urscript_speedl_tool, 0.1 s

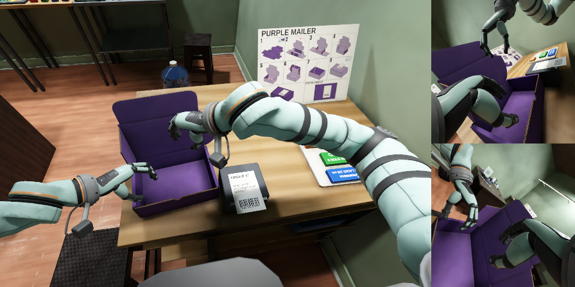R -65 356 287, -19 97 13, -85 -23 48, 34, tips 13 16 105, 17 63 105, 3 62 106. L -163 447 214, 46 88 9, -45 32 -83, 44, tips 13 -11 104, 18 -68 105, 3 -68 105. Base. Head -10 46. Camera 1387, 1 78 62, 100 -2 0

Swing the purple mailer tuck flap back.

speedl(in_tool([-0.025, 0.115, -0.172, -0.38, -0.37, 1.07]), a=5) # right
rq_move(165) # right
set_thumb([0.000, 0.000, 0.000]) # right
set_index([0.000, 0.000, 0.000]) # right
set_middle([0.000, 0.000, 0.000]) # right
speedl(in_tool([0.002, -0.039, 0.098, -0.46, -0.64, 0.93]), a=5) # left
rq_move(116) # left
set_thumb([0.000, 0.000, 0.000]) # left
set_index([0.000, 0.000, 0.000]) # left
set_middle([0.000, 0.000, 0.000]) # left
set_base([0.000, 0.000, 0.00])
set_head([0.00, 0.00])
